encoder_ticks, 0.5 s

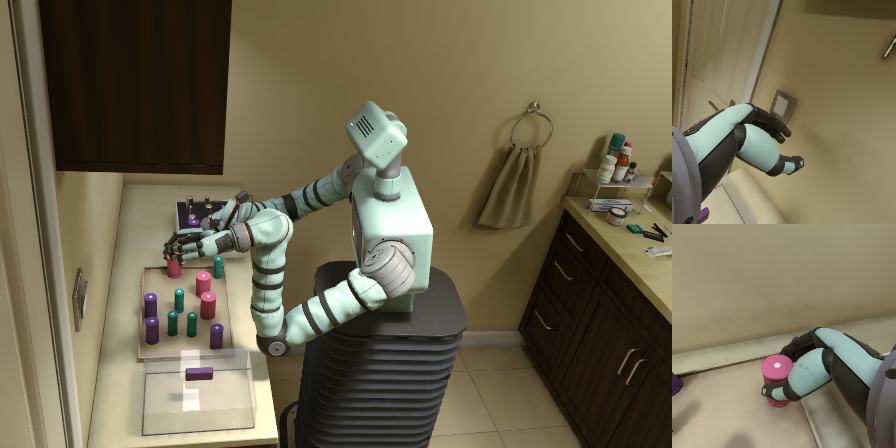R joints 40 33 -32 108 36 -78 122, 585 -91 911, 36 63 -69, 87 -50 0, 36, tips 13 12 105, 18 61 105, 3 61 106. L joints 56 14 10 132 32 -130 128, 541 267 1212, 89 -30 -33, -35 -93 -10, 31, tips 13 -17 104, 18 -61 105, 4 -61 105. Torso joints 228. Base. Camera 432 1388 2013, -16 -83 -53, -99 10 14
2508,2422,1682,3280,2453,1158,3433,36,13,12,105,18,61,105,3,61,106,2681,2206,2160,3551,2408,568,3501,31,13,-17,104,18,-61,105,4,-61,105,228,0,0,2048

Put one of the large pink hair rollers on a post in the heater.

2547,2432,1709,3315,2526,1075,3455,19,14,26,102,18,54,104,3,57,104,2682,2206,2161,3551,2409,567,3501,31,13,-17,104,18,-61,105,4,-61,105,227,0,0,2048
